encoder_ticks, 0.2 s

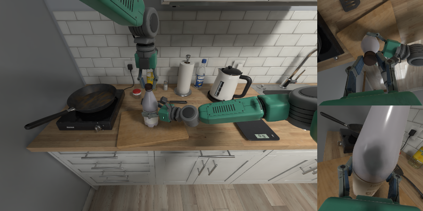R joints 85 27 69 102 -31 18 -64, 561 51 285, 48 84 -25, 87 -49 0, 70. L joints 140 -13 23 74 -6 -64 22, 556 42 428, 0 -1 -100, -12 -99 1, 32. Torso joints 413. Base. Head 0 40. Camera 130 -2 676, 76 0 -65, 0 -100 0
3015,2351,2829,3204,1696,2254,1324,70,3636,1899,2312,2886,1985,1317,2293,32,413,0,0,2048,2048,2504

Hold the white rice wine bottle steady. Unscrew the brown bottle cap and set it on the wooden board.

3019,2350,2826,3204,1702,2254,1325,65,3641,1893,2304,2887,1991,1316,2596,19,413,0,0,2048,2050,2504
